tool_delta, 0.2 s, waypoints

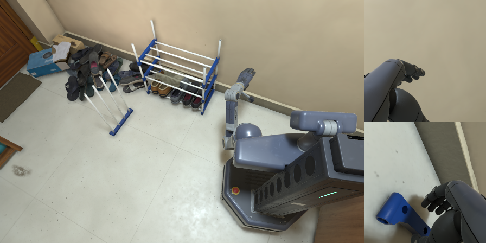R 1147 1543 501, 41 90 -12, 30 -1 95, 49, tips 15 15 124, 21 79 126, 4 79 125, -12 80 121, -27 82 109. L 367 1075 866, 37 77 53, -45 64 -62, 96, tips 15 12 123, 21 -104 125, 4 -106 125, -12 -107 121, -28 -103 103. Base. Camera 1586, -5 88 48, 100 5 0

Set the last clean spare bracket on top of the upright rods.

R506500515499501499501t500500500i500500500m500501500r500500500 L499500501500500500500t500500500i500498500m500500500r499501501l499498499 B500500500
